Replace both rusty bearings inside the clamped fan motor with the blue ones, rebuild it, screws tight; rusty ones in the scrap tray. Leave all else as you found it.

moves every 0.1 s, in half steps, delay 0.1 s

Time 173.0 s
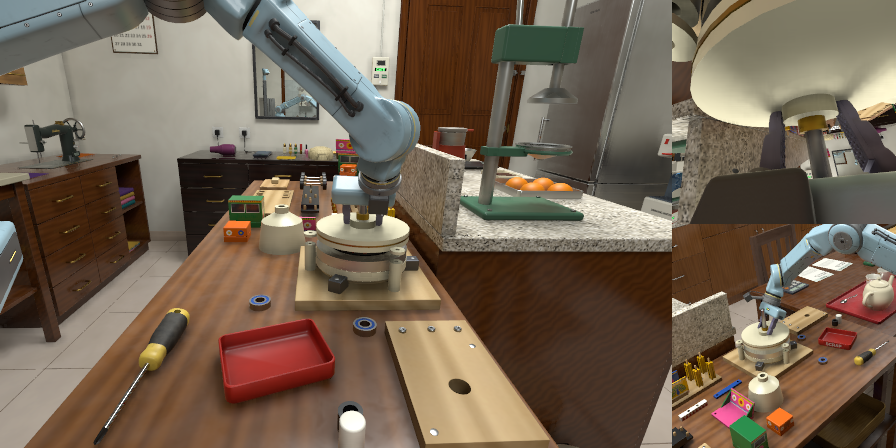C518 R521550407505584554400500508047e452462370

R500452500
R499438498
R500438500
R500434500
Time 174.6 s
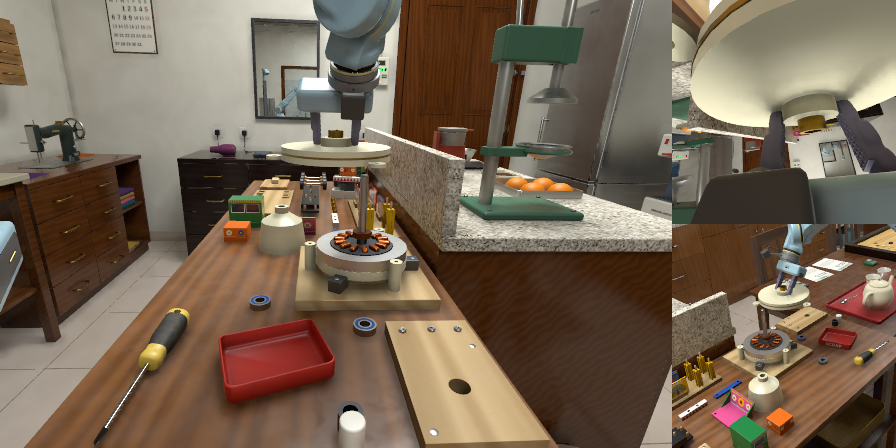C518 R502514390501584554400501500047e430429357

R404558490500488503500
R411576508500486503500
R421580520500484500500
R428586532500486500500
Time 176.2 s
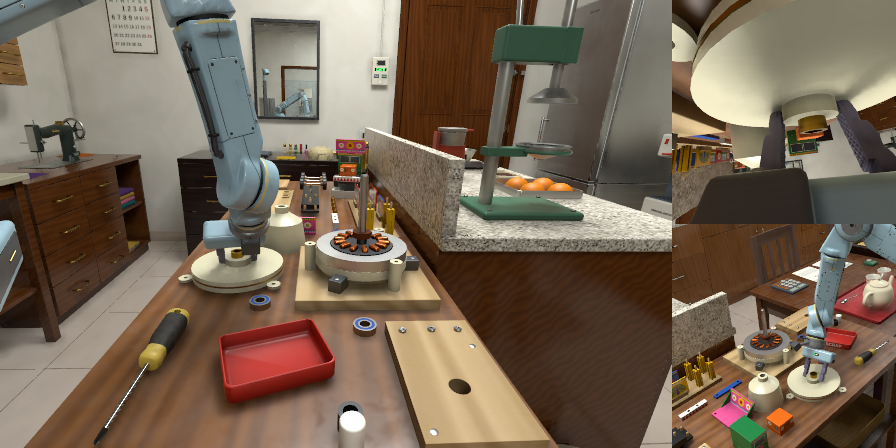C518 R461572410486584553403501474047e444452373

hold
hold
R500502500500500500510
hold
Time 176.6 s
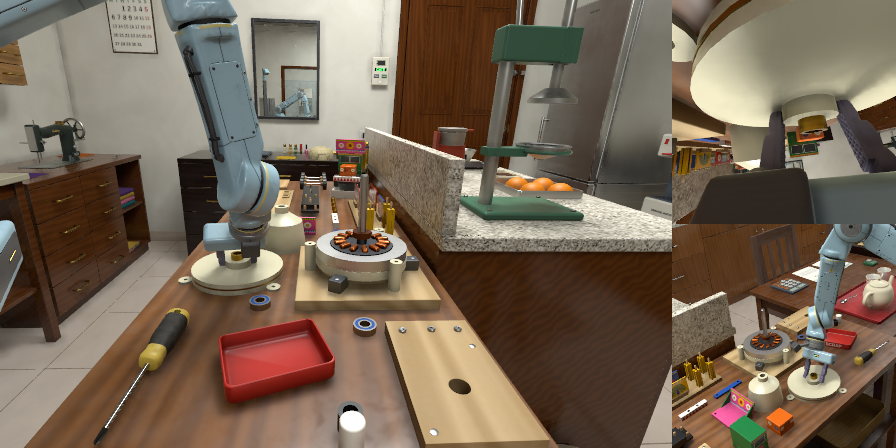C518 R461573410486584553403500474047e444452373

hold
hold
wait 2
R503500500
R506494498
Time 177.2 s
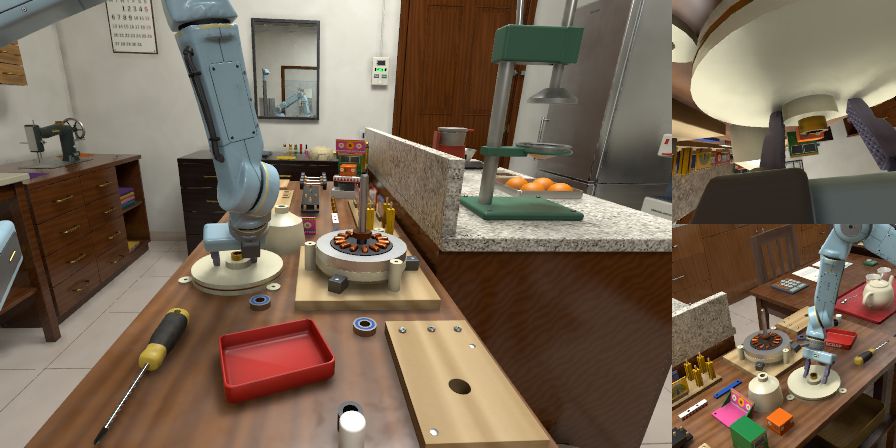C518 R461573410486584553403500474057e444453373

R509476485
R513458474500500500497
R529452472500502500500
R548456479500506500500
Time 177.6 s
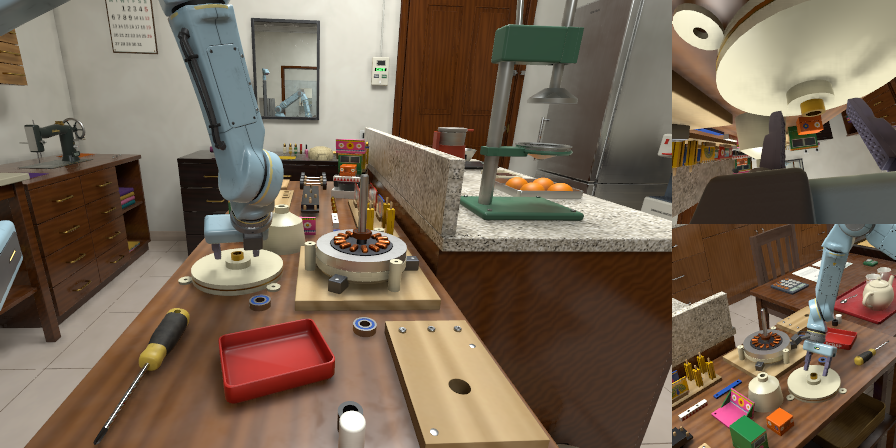C518 R464565406486584553403500474054e442447370

R576456482500512500500
R597454483500518500495
R611454484500522500500
R612458489500522500500
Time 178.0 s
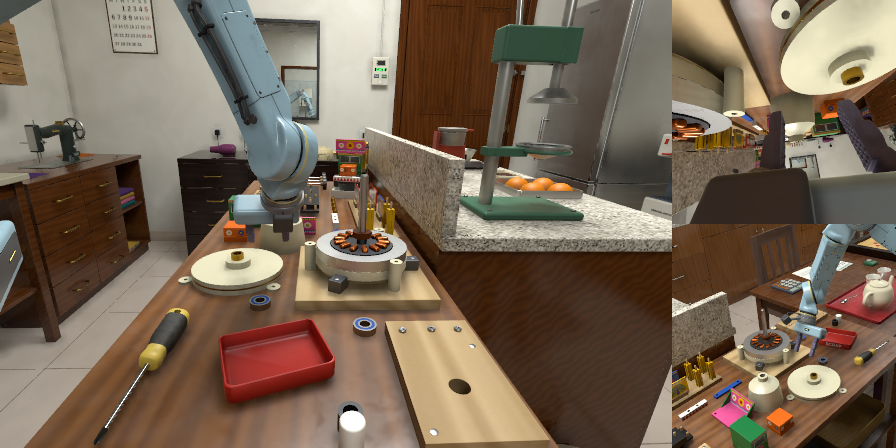C518 R481557402491584554401500485049e441445368

R612462492500522500500
R612464492500522500500
R606468494502520499500
R596472497500516497500
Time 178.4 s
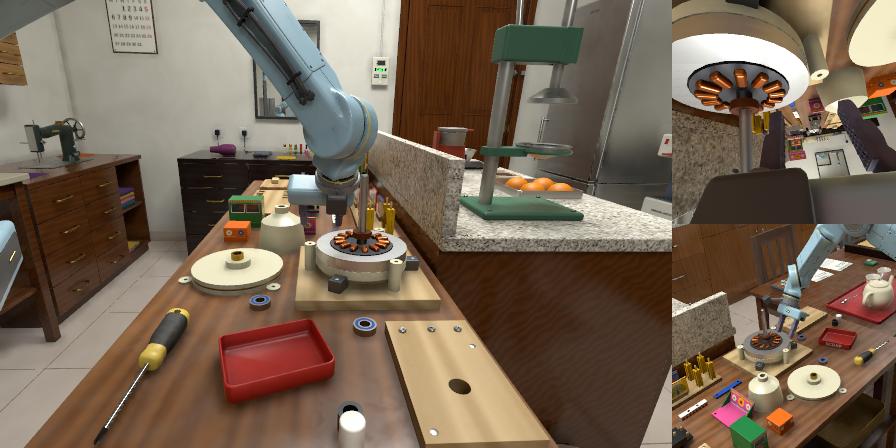C518 R508547400501584554400499503049e446451367

R571484499499510498500
R551494502500506500500
R528510509
R511520514
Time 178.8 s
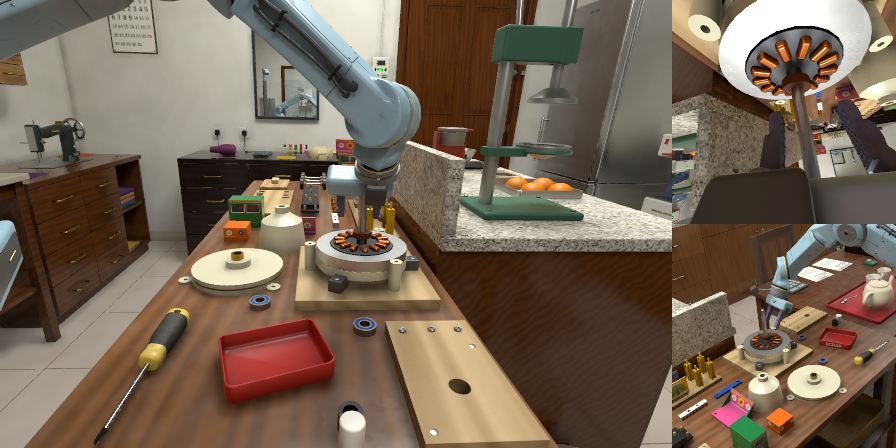C518 R520545400504584554400499508049e449456368

R500516513
hold
hold
hold
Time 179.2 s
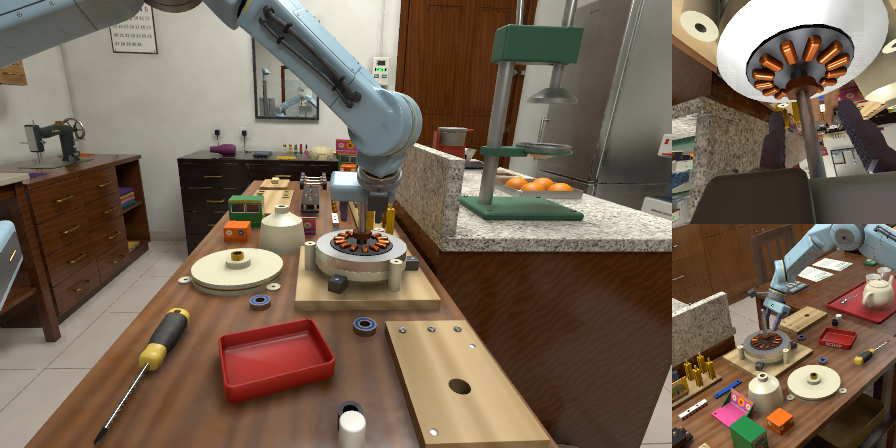C518 R520548402504584554400500508049e451459369

hold
hold
R500520510
R501538520
R501542523
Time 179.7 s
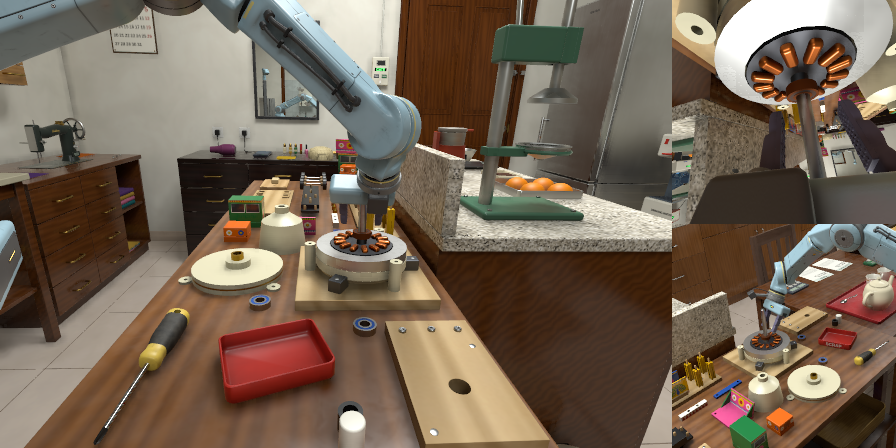C518 R520552404504584554400500508049e452462370

R500530518500502500489
R496518511
R494506505
hold
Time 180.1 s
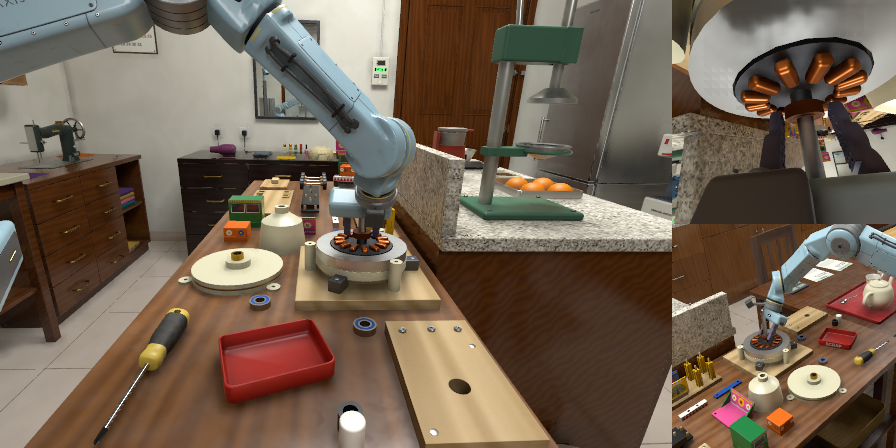C518 R520556407504584554400499509038e452465371

hold
hold
R500500500500498500462
hold
hold
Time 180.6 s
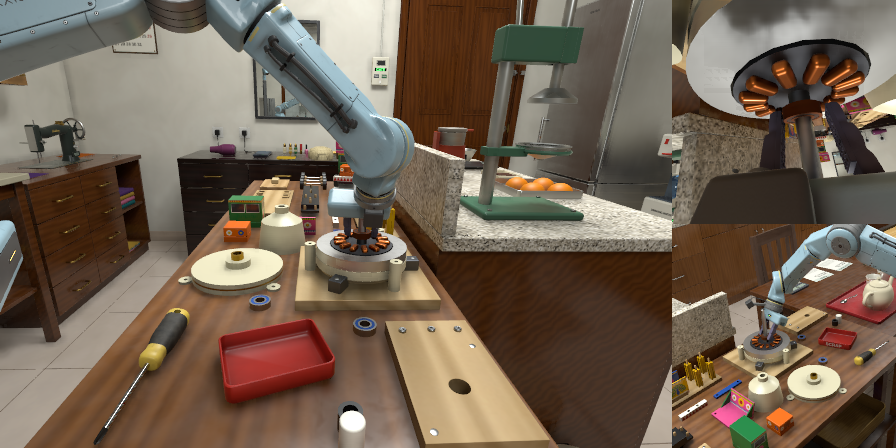C518 R519556407504584554400500508035e452465371

hold
hold
hold
hold
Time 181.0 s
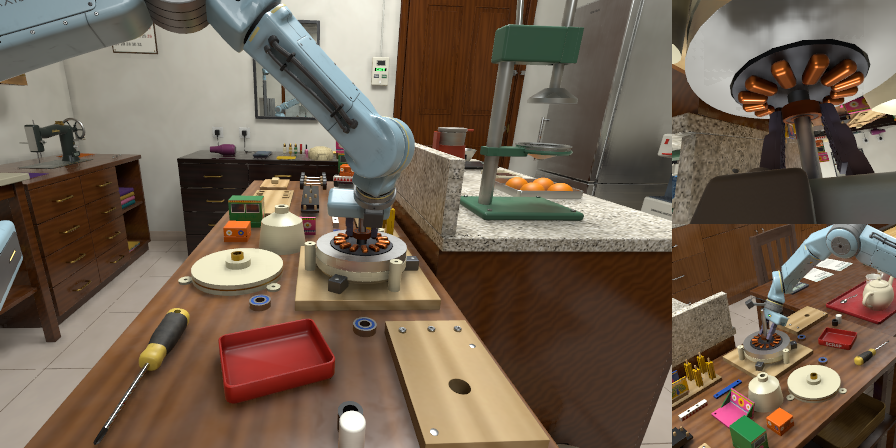C518 R519556407504584554400499508033e452465371

hold
R500490500
R500482500
R500474500
R500470500
R500478500
